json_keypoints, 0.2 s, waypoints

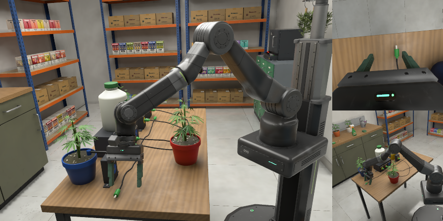R 733 -101 46, 23 25 -94, 74 -67 0, 82. Base. Camera 985 547 513, -52 -79 -32, -82 56 -5
{"arm": {"points": [705.7, -131.0, 158.6, 695.8, -66.9, 45.7, 771.0, -135.1, 45.9]}, "base": [0.0, 0.0, 0.000]}

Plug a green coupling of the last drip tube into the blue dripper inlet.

{"arm": {"points": [705.4, -131.7, 149.9, 695.5, -67.5, 36.9, 770.7, -135.7, 37.2]}, "base": [-0.1, 0.1, 0.000]}
